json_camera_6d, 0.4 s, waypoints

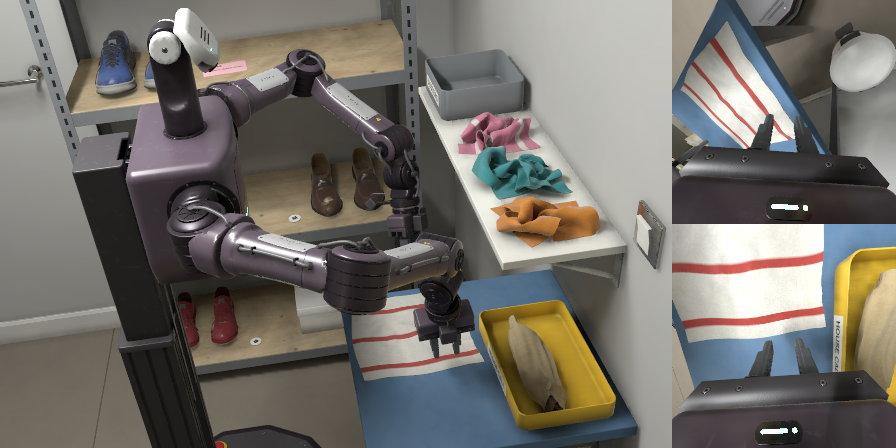R 224 255 1602, 14 70 70, 98 -20 1, 31. L 180 89 1842, 14 97 18, 55 -23 80, 29. Base. Camera 1207, -9 -82 -57
{"right": {"position": [0.224, 0.255, 1.602], "rotation": [-0.145, -0.683, 0.716, 0.980, -0.199, 0.009], "gripper": 0.031}, "left": {"position": [0.180, 0.089, 1.842], "rotation": [-0.820, 0.015, 0.572, 0.554, -0.230, 0.800], "gripper": 0.029}, "base": [0.000, 0.000, 0.000]}

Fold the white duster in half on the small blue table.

{"right": {"position": [0.202, 0.255, 1.604], "rotation": [-0.135, -0.631, 0.764, 0.984, -0.173, 0.031], "gripper": 0.031}, "left": {"position": [0.163, 0.100, 1.832], "rotation": [-0.566, -0.256, 0.784, 0.822, -0.256, 0.509], "gripper": 0.032}, "base": [0.000, 0.000, 0.000]}
